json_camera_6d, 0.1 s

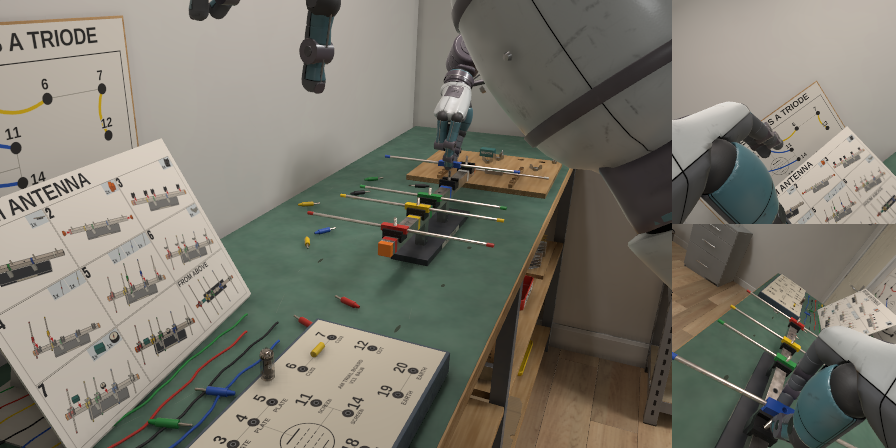R 248 -139 1314, -6 97 25, -46 19 -87, 0, tips 21 45 153, 24 74 154, 9 56 79. L -71 -180 581, -34 75 57, 72 59 -35, 119, tips 21 14 152, 30 -130 154, 6 -130 154. Base. Camera 498, 0 -93 -37
{"right": {"position": [0.248, -0.139, 1.314], "rotation": [0.887, 0.168, -0.429, -0.457, 0.195, -0.868], "gripper": 0.000, "thumb": [0.021, 0.045, 0.153], "index": [0.024, 0.074, 0.154], "middle": [0.009, 0.056, 0.079]}, "left": {"position": [-0.071, -0.180, 0.581], "rotation": [0.600, -0.290, 0.746, 0.724, 0.593, -0.352], "gripper": 0.119, "thumb": [0.021, 0.014, 0.152], "index": [0.030, -0.130, 0.154], "middle": [0.006, -0.130, 0.154]}, "base": [0.000, 0.000, 0.000]}

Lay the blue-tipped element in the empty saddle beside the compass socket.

{"right": {"position": [0.249, -0.137, 1.315], "rotation": [0.887, 0.170, -0.429, -0.457, 0.191, -0.869], "gripper": 0.000, "thumb": [0.023, 0.055, 0.149], "index": [0.026, 0.064, 0.152], "middle": [0.009, 0.056, 0.079]}, "left": {"position": [-0.071, -0.180, 0.581], "rotation": [0.600, -0.290, 0.745, 0.724, 0.593, -0.353], "gripper": 0.119, "thumb": [0.021, 0.013, 0.152], "index": [0.030, -0.130, 0.154], "middle": [0.006, -0.130, 0.154]}, "base": [0.000, 0.000, 0.000]}
